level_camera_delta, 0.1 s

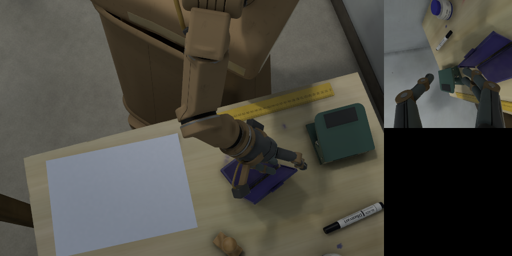R 165 750 168, 70 69 -16, -68 72 15, 50, tips 0 -32 122, 10 32 123, -10 31 123. Camera 1648, -1 95 30, 100 1 0

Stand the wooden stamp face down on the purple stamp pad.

R496500497496500501500t500500500i500500500m500500500
